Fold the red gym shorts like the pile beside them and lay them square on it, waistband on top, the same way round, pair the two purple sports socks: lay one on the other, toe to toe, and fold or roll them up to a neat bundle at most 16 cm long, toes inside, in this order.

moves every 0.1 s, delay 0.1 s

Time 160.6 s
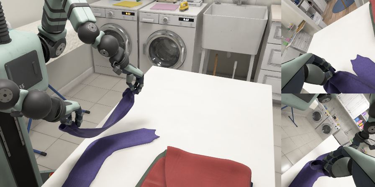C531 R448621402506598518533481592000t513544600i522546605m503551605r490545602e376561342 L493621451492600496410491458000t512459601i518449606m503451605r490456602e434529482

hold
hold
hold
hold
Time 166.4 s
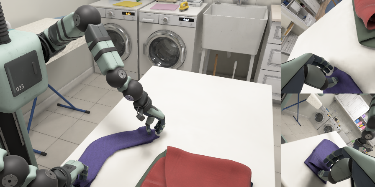C531 R452655375506597522528477593024t513522605i518558605m503558605r490558602e385575339 L513656437489599496407488465023t513478605i517442606m503442605r490442602e456558464

R494499486496500501500t500499500i500501500 L513500506500501498500t500501500i500500499m500499500r500499500
R494499487497500501500t500499500i500501500m500501500r500501500 L513499506501501498500t500501500i500499500m500499500r500499500
R495500488497500501500t500499500 L513499507501501498500t500501500
R497500491496500501500 L510499507501501498500
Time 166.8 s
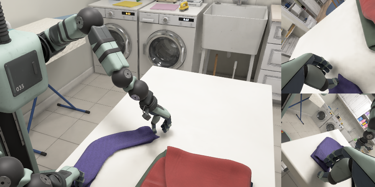C531 R450656369505598517529482594027t512520605i518559605m503559605r490560602e384573339 L519656439491600497406491466027t512480605i517441605m503441605r490440602e457560465

R498499495496500501500t500499500m500501500r500501500 L508499507500501498500t500502500i500499500m500499500r500499500
R498497499497501501500t500498500i500501500 L505498508500502498500i500499500m500499500r500499500
R499495501498502501500m500501500 L503496509500503498500
R499492502498503501500t500498500i500502500m500502500r500502500 L502491509500503498500t500502500i500498500m500498500r500498500
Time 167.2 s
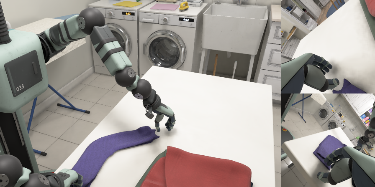C531 R449655367503599513530486594029t512518605i518560605m503560605r490561602e383571339 L522656442494600498405494469029t512482605i517440606m503440605r490439602e458559466

R499488503498503501500i500501500m500501500r500501500 L501488509501503498500t500501500i500499500m500499500r500499500
R498484504498503500500t500497500i500503500m500503500r500503500 L501485508501503498500t500503500i500497500m500498500r500497500
R499482505498503500500t500499500i500501500m500501500r500501500 L501483508501503498500t500501500i500499500m500499500r500499500
R499479507499503501500t500497500i500503500m500503500r500503500 L501480508500503498500t500503500i500497500m500497500r500497500
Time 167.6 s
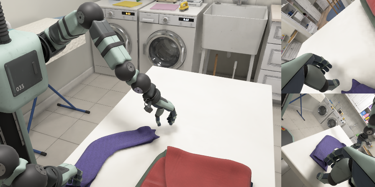C531 R449650368504599511534489593033t512517605i518562605m503562605r489563602e381569340 L523651444497600499404496472033t512483605i518438606m503438605r489437602e457555468

R500477508499503501500t501499500i500501500m500501500r500501500 L500478508500504498500t501501500i500499500m500499500r500499500
R500475510499502500500t501497500i500503500m500503500r500503500 L500476508500504498500t501503500i500497500m500497500r500497500
R500477510498502500500 L500477508501503498500
R500485507t500498500 L499486506t500502500
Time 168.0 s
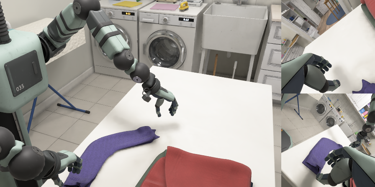C531 R449641371503600509538491592038t513514605i518565605m503565605r489565602e377564341 L523642447499600499403499478038t513485605i518435606m503436605r489435602e454549472

R500494503 L499495503500501500500
hold
hold
R505498508500502501500t500499500r500501500e505503500 L500495509500502500500
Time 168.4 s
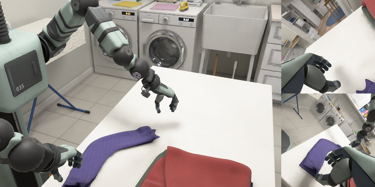C531 R450638372503600508538491592040t513513605i518566605m503566605r489566602e377563341 L523640448500600500402500479040t513487605i518434606m503434605r489434602e453546473

R510497516499504501500i500501500m500501500 L500491517500504500500t500501500i500499500m500499500r500499500
R513496521499505500500t500498500r500501500 L501489522500505500500
R515496521499506500500t500499500i500501500 L501489523500506500500
R516497521499506501500t500498500i500502500m500502500r500502500 L501488523500507500500t500501500
